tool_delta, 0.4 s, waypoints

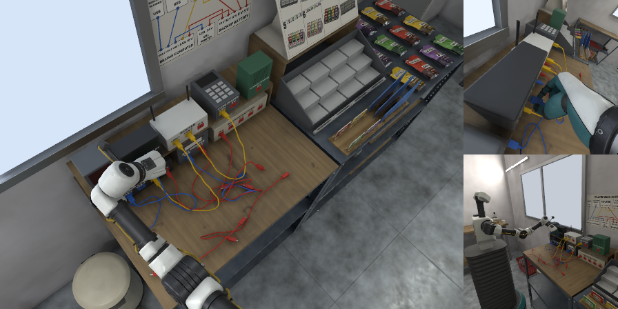R -217 964 512, -19 95 26, 76 -2 65, 3, tips 15 34 124, 16 60 125, 6 45 63, -10 43 56, -22 42 51. Base. Camera 1967, 4 86 51, 100 -5 0

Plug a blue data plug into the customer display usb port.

R504498501499499510497t506533484i507468483m500500500r500500500l501499501 B500500500
